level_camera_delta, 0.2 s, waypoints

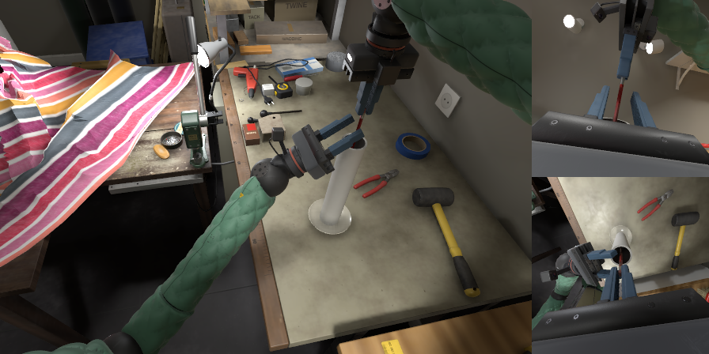R 204 367 501, 0 100 0, 99 0 14, 7. L 191 415 496, 81 -56 20, 24 0 -97, 39. Camera 761, 2 76 65, 100 -3 0

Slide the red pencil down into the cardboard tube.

R500503499500500500498 L475499493500500500522
